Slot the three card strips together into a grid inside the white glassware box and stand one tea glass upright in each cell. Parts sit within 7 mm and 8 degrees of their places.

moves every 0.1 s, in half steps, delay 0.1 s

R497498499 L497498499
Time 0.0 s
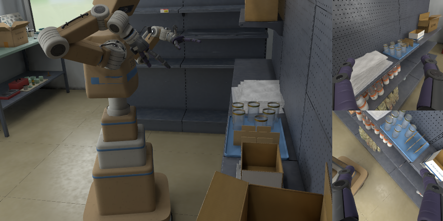C522 R486587593557579523555485418126t500426646i500574647e393554567 L527599745558513420419511443126t500575646i500426647e450627813

R497494499 L497492499
R497482499e508492490 L498480501e493478507
R498466501e512480482 L498466501e488458511
R497454499e514468481 L497454499e489446512
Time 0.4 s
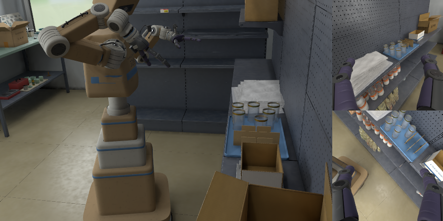C522 R486583593557579523555485418126t500426646i500574647e394552565 L527595745558513420419511443126t500575646i500426647e449622814

R497446499e513460487 L497446499e496442512
R498448501e510460490 L497448499e497446509
R498458501e507464493 L497458499e495454506
R498458501e506464491 L498458501e495456503
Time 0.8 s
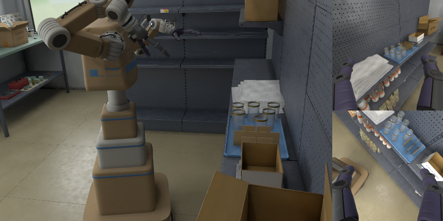C522 R486573594557579523555485418126t500426646i500574647e396543563 L527585745558513420419511443126t500575646i500426647e448611816

R497460499e506464491 L498460501e494458502
R497458499e506462491 L497458499e494456502
R498456501e507462493 L497456499e495454503
R498456501e509462492 L498456501e496452505
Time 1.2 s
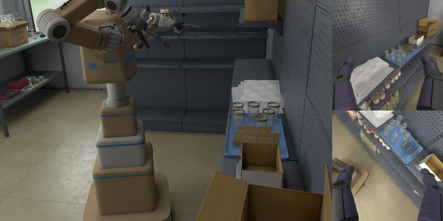C522 R486564594557579523555485418126t500426646i500574647e398535561 L527577745558513420419511443126t500575646i500426647e447601817

R497462499e508466490 L498462501e493456505
R497470499e508472487 L497470499e488460501
R497482499e509486489 L497482499e489474502
hold
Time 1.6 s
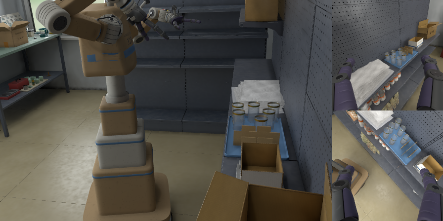C522 R486558593557579523555485418126t500426646i500574647e400530559 L527571745558513420419511443126t500575646i500426647e445593818

R498498501
hold
hold
hold
B503498500
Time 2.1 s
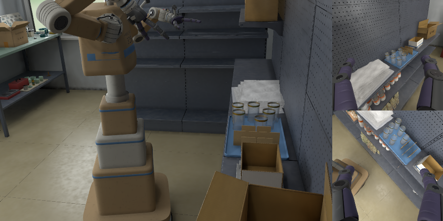C522 R486558594557579523555485418126t500426646i500574647e400530559 L527571745558513420419511443126t500575646i500426647e445593818

B511492500
B522486500
B531480500
B538475500
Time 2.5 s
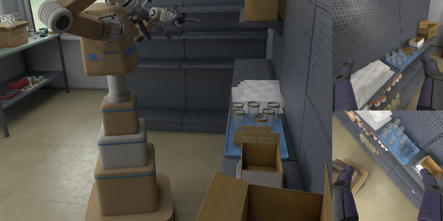C522 R492558590557579523554484418126t500426646i500574647e409530554 L533570742558513420419511443126t500575646i500426647e454593813

B543471501
B546469501
B547469500
B546470500
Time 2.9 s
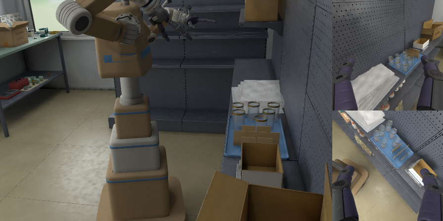C522 R512558578557579523555485418126t500426646i500574647e429530542 L553571730558513420419511443126t500575646i500426647e473593801

B541473501
B533478501
B526483500
B516490500
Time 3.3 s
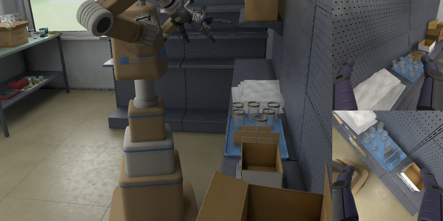C522 R530558568557579523555485418126t500426646i500574647e443530533 L570571720558513420419511442126t500575646i500426647e488593792

hold
hold
hold
hold
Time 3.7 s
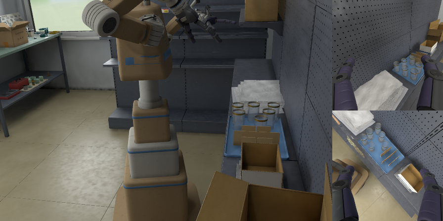C522 R531558567557579523555484418126t500426646i500574647e445530532 L572570719558513420419511442126t500575646i500426647e490593791

hold
E500504
E499516
E499529
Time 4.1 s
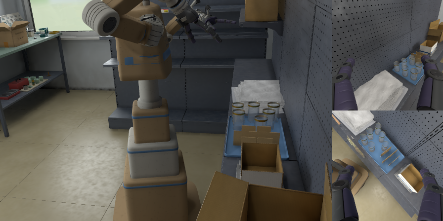C522 R532558567557579523555485418126t500426646i500574647e446530532 L573571719558513420419511442126t500575646i500426647e490593791

E499530
hold
hold
hold
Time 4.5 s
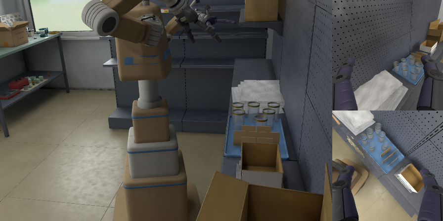C522 R532558567557579523555485418126t500426646i500574647e446530532 L572571719558513420419511442126t500575646i500426647e490593791

hold
hold
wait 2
R515520497512506499500t500512500i500488500
R530544494522512497500e494530492
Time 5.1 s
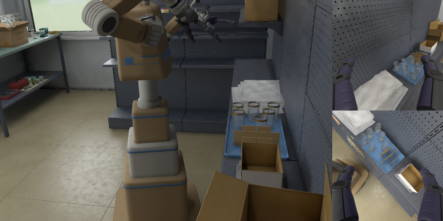C522 R532559567557579524554485417126t500426646i500573647e447532531 L572571719558513420419511442126t500575646i500426647e490593791

R535552495525512497500t500510499i500490499e448464545
R528544495522512497500t500507499i500490499e439398588
R527538496521514495500t500506500i500489500e475402570
R535546495524518496500t500506500i500488500
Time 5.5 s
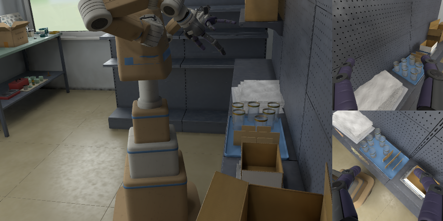C522 R540570566560574531547500412099t500441646i500557646e440518542 L572571719559513420419511442126t500575646i500426647e490593791

R546562490527522501500t500506500i500488500e544534448
R553574488528526505500t500507500i500488500
R556580490524528510500t500508500i500488500
R560582495518530512500t500508500i500488500
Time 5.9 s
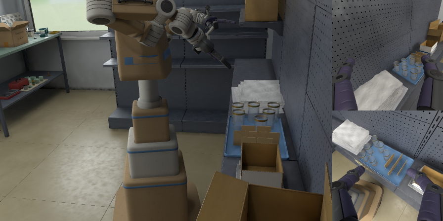C522 R550584565564569535531519407077t500449646i500543647e453525531 L572571719558513420419511442126t500575646i500426647e490593791

R562582494513530515500t500508500i500488500
R562584494507530517500t500508500i500488500
R564586495498530518500t500509500i500488500
R567588495490530517500t500512500i500493500
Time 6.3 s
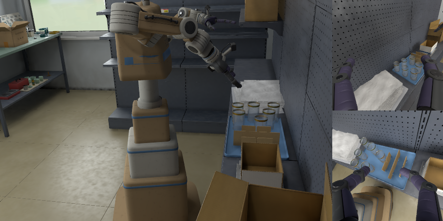C522 R564602563562574528509529405052t500460646i500528647e475536522 L572571719559513420419511442126t500575646i500426647e490593791

R567588495482530517500t500512500i500495500
R564584495476528514500t500512500i500496500
R558580497471522510500t500503500e624634543
R550582499468518507500t500509497i500483494e607594550
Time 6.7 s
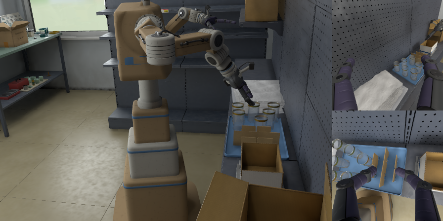C522 R579621561556583507487517402030t500474646i500521647e501565524 L572571719559513420419511442126t500575646i500426647e490593791

R540582502472512505500t500503500i500498500
R523572501481508501500t500511497i500488495
R507560500t500499501i500507502
R499534498497502499500t500499501i500507502
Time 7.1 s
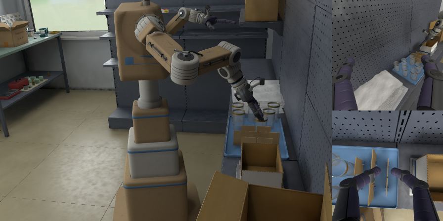C522 R586638561553584490480501402012t500482644i500511644e511575530 L572571719559513420419510442126t500575646i500426647e490593792

hold
Rt500500501
hold
hold
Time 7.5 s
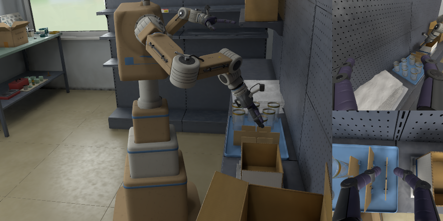C522 R586641561553584489479500402023t500480646i500520646e511576530 L572571719558513420419511442126t500575646i500426647e490593792

hold
hold
R497494499
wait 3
R496530501t500505500i500496500
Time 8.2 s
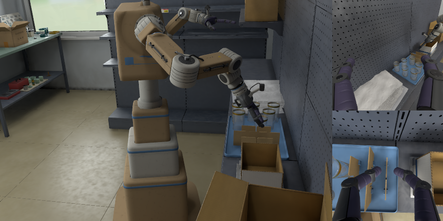C522 R586641561553584489479500402023t500480646i500520646e510576530 L572571719558513420419511442126t500575646i500426647e490593791

R492560503
R492568503t500505500i500495500
R492560503499502498500t500505500i500495500
R494546502t500505500i500495500
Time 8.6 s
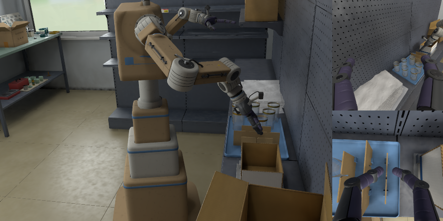C522 R585653561552584489479500402014t500485646i500516646e508581532 L572571719558513420419511442126t500575646i500426647e490593792

R496532501t500505500i500495500
R497516499t500505500i500495500
R498504501t500505500i500495500
Rt500505500i500495500
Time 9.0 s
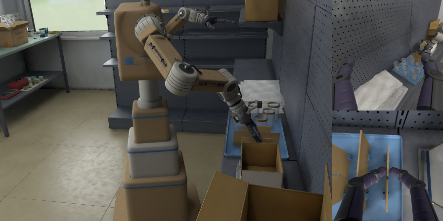C522 R585659561553584488478500402002t500491646i500510647e507583532 L572571719558513420419511442126t500575646i500426647e490593792

Rt500504498i500494498
Rt500512493i500482490
Rt500519488i500471481
Rt500522487i500468479
Ri500469480
R497494499
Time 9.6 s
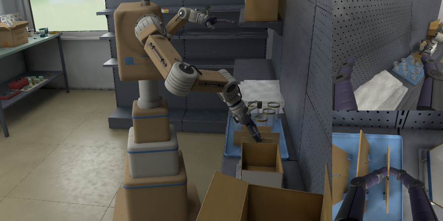C522 R585659561553584488478500402000t500494645i500507646e507583532 L572571719558513420419511442126t500575646i500426647e490593791

R497490499
R498480501
R498468501
R498442501
